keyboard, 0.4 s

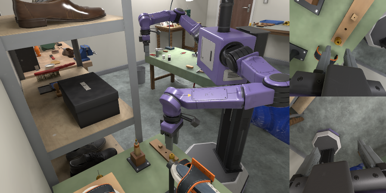R -10 378 1331, 0 100 0, -8 0 100, 94. L 79 556 601, 0 100 0, 60 0 80, 34. Base. Camera 1454, -3 48 88, 100 6 0

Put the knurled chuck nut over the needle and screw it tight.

L> f8
